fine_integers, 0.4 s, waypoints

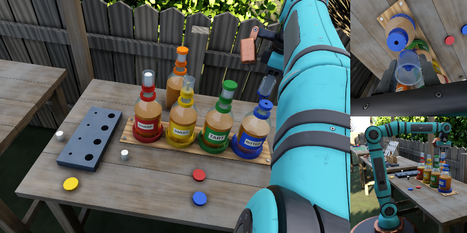R 464 -235 304, 0 1 -100, -79 62 0, 37. Camera -23 169 691, 70 -19 -69, -18 -98 9
46400,-23513,30399,-13686,28169,139,3690

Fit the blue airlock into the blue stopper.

46866,-26738,29196,-13713,28222,9,2701
